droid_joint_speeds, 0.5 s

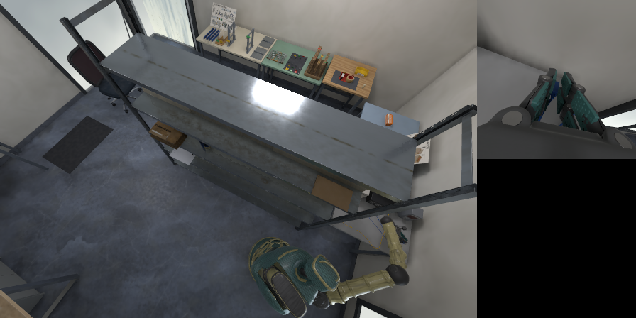R joints 126 14 23 77 82 86 109, 940 -407 91, 19 -90 -38, -92 -29 24, 13. Torso joints 417. Base. Camera -221 441 1776, 26 33 -91, 80 -60 2

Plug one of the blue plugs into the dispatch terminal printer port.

[0.16, -0.08, -0.07, 0.26, -0.40, -0.56, -0.90, 1.00, 0.000, 0.000, 0.000, 0.000]
